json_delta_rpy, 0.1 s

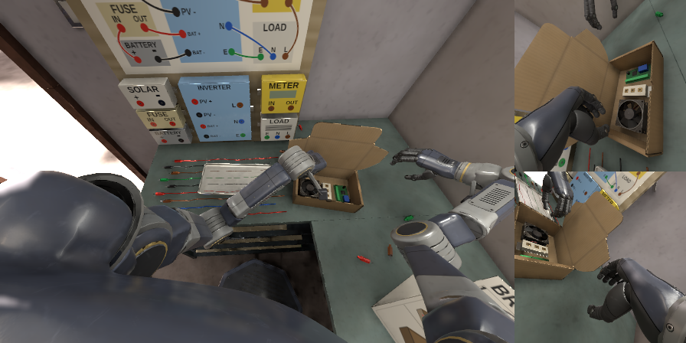R 618 -341 156, 31 27 -91, 40 83 39, 56, tips 15 12 124, 21 82 125, 4 82 126, -12 83 121, -27 85 109. L 505 -31 123, 21 12 -97, -78 62 -9, 21, tips 15 -29 124, 21 -64 125, 4 -66 125, -12 -67 122, -27 -69 109. Base. Head 20 55. Camera 101 23 664, 53 20 -83, 35 -94 0

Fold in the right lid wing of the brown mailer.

{"right": {"position": {"x": 8.8, "y": 4.6, "z": 2.1}, "rotation": {"roll": 1.4, "pitch": 2.8, "yaw": -1.9}}, "left": {"position": {"x": -0.8, "y": 2.7, "z": 0.3}, "rotation": {"roll": 1.0, "pitch": -0.6, "yaw": -4.0}, "grip": 0.23, "thumb": {"thumb_x": 0.0, "thumb_y": 1.6, "thumb_z": 0.2}, "index": {"index_x": 0.0, "index_y": -1.9, "index_z": 0.0}, "middle": {"middle_x": 0.0, "middle_y": -1.3, "middle_z": 1.1}}}
